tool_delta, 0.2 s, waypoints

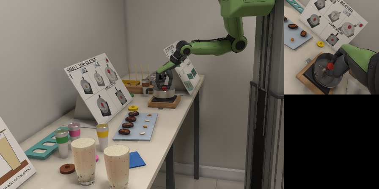R 94 417 1539, 0 100 0, -99 0 13, 16, tips 14 25 125, 15 67 125, 7 45 73, -10 41 65. Base. Camera 510, -1 28 96, 100 5 0

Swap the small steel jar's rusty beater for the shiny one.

R500500500500500500503t493498500i506502500m500500500r500500500
